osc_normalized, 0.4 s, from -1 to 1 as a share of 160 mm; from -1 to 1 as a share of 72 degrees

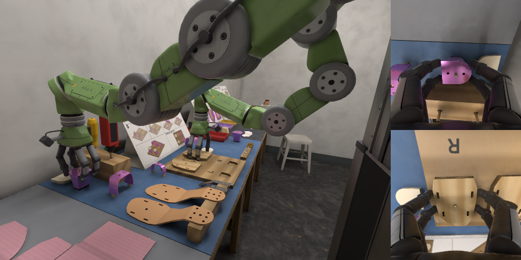R 427 -258 29, 0 0 -100, 0 100 0, 80, tips 18 -49 147, 18 47 147, -18 46 147, -18 -47 147. L 663 122 52, 0 0 -100, 100 1 0, 52, tips 18 34 147, 18 -34 146, -18 -34 146, -18 35 147. Base. Camera 120 483 347, 39 -88 -26, -91 -42 4

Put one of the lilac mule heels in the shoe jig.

[-0.001, -0.001, 0.077, 0.001, 0.001, 0.010, -0.42, 0.000, -0.024, 0.000, 0.000, 0.042, -0.002, 0.000, 0.051, -0.002, 0.000, -0.042, 0.000, -0.004, 0.001, 0.002, 0.000, 0.001, 0.004, 0.38, 0.000, -0.029, 0.000, 0.000, 0.016, 0.001, 0.000, 0.016, 0.001, 0.000, -0.036, 0.001, 0.000, 0.000, 0.000]
